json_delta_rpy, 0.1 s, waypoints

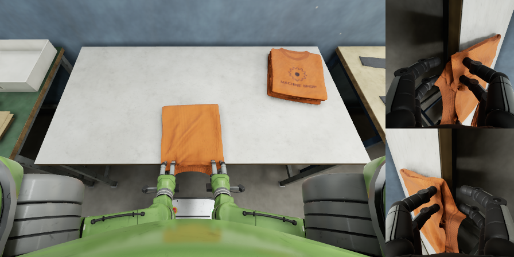R 290 -104 -1, 76 0 -64, -64 0 -76, 39, tips 19 -29 146, 18 26 145, -18 26 145, -18 -27 145. L 287 99 -1, 77 0 -64, 64 0 77, 37, tips 19 29 146, 18 -24 145, -18 -24 146, -18 26 146. Base. Head 0 63. Camera 93 0 773, 45 0 -89, 0 -100 0

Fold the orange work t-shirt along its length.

{"right": {"position": {"x": 0.7, "y": 0.0, "z": -1.2}, "rotation": {"roll": 0.0, "pitch": 0.5, "yaw": 0.0}, "grip": 0.29, "thumb": {"thumb_x": 0.0, "thumb_y": 1.6, "thumb_z": 0.8}, "index": {"index_x": 0.0, "index_y": -0.1, "index_z": 0.1}, "middle": {"middle_x": 0.0, "middle_y": -0.1, "middle_z": 0.1}, "ring": {"ring_x": 0.0, "ring_y": 1.0, "ring_z": -0.1}}, "left": {"position": {"x": 0.0, "y": 0.0, "z": -1.3}, "rotation": {"roll": 0.1, "pitch": 0.2, "yaw": 0.3}, "grip": 0.28, "thumb": {"thumb_x": -0.1, "thumb_y": -1.1, "thumb_z": -0.7}, "index": {"index_x": 0.0, "index_y": -1.2, "index_z": 0.3}, "middle": {"middle_x": 0.0, "middle_y": -1.1, "middle_z": 0.1}, "ring": {"ring_x": 0.0, "ring_y": -0.2, "ring_z": 1.4}}}
